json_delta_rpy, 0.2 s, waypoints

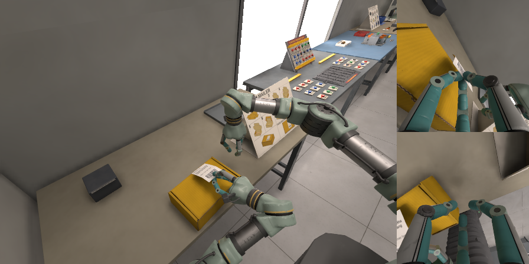R 608 -209 136, -9 -2 -100, -83 -55 9, 26, tips 0 -21 147, 18 11 147, -18 11 147. L 556 -43 149, 98 7 -21, 21 1 98, 0, tips 0 8 146, 6 -4 146, -6 -4 146. Base. Camera 268 243 703, 61 -47 -64, -65 -76 -6

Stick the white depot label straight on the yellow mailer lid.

{"right": {"position": {"x": 22.2, "y": 149.7, "z": -5.3}, "rotation": {"roll": 1.0, "pitch": -4.6, "yaw": -25.4}, "grip": 0.19, "thumb": {"thumb_x": 0.0, "thumb_y": -0.1, "thumb_z": 0.0}, "index": {"index_x": 0.1, "index_y": 0.1, "index_z": 0.3}, "middle": {"middle_x": -0.2, "middle_y": 0.1, "middle_z": 0.3}}, "left": {"position": {"x": -6.2, "y": 1.3, "z": -42.5}, "rotation": {"roll": -0.1, "pitch": 9.6, "yaw": 2.4}, "thumb": {"thumb_x": 0.0, "thumb_y": -8.6, "thumb_z": -4.5}, "index": {"index_x": -10.4, "index_y": 6.1, "index_z": -6.5}, "middle": {"middle_x": 9.0, "middle_y": 5.9, "middle_z": -5.9}}, "base": {"forward": 0.1, "left": -0.1, "turn_left": 0.0}}
